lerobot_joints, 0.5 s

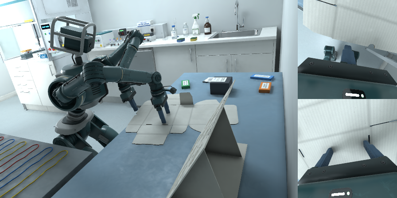R joints 118 24 -126 92 -72 63 -122, 522 -120 16, 17 0 -99, 0 -100 0, 96. L joints 126 5 -116 126 93 -60 115, 317 -3 4, 28 0 -96, -1 -100 0, 0. Torso joints 243. Base. Camera 792 -1138 546, -30 88 -37, 95 26 -15
{"right_j1.pos": 118.1, "right_j2.pos": 23.8, "right_j3.pos": -125.9, "right_j4.pos": 91.9, "right_j5.pos": -71.8, "right_j6.pos": 62.6, "right_j7.pos": -121.7, "right_grip.pos": 87, "left_j1.pos": 126.0, "left_j2.pos": 5.5, "left_j3.pos": -115.8, "left_j4.pos": 126.1, "left_j5.pos": 93.0, "left_j6.pos": -59.6, "left_j7.pos": 114.7, "left_grip.pos": 0, "t1.pos": 243.5, "forward.pos": 0.0, "left.pos": 0.0, "turn_left.pos": 0.0}

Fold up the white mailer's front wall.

{"right_j1.pos": 116.4, "right_j2.pos": 23.4, "right_j3.pos": -126.6, "right_j4.pos": 91.9, "right_j5.pos": -72.1, "right_j6.pos": 61.8, "right_j7.pos": -122.0, "right_grip.pos": 87, "left_j1.pos": 128.9, "left_j2.pos": -6.2, "left_j3.pos": -121.4, "left_j4.pos": 128.8, "left_j5.pos": 72.0, "left_j6.pos": -62.8, "left_j7.pos": 137.7, "left_grip.pos": 0, "t1.pos": 242.6, "forward.pos": 0.0, "left.pos": 0.0, "turn_left.pos": 0.0}
